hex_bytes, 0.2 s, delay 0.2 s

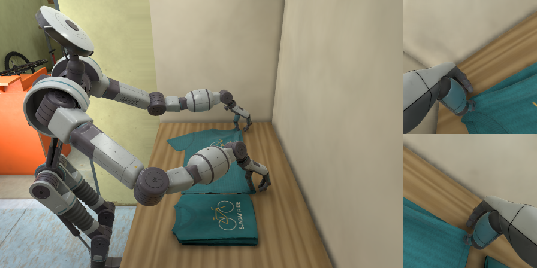R 257 963 1207, 0 100 -1, 100 0 -1, 23, tips 21 36 153, 30 79 154, 6 80 154. L 257 965 1825, -1 100 0, -100 -1 0, 25, tips 21 -35 153, 30 -80 154, 6 -81 155. Base. Camera 994, -1 48 88, 100 1 0

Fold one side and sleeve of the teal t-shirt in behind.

7F884877E8008008009D18007A480080085A80080085B7FF8017BE78280080080099180085C8008007A58008007A67FF800800800
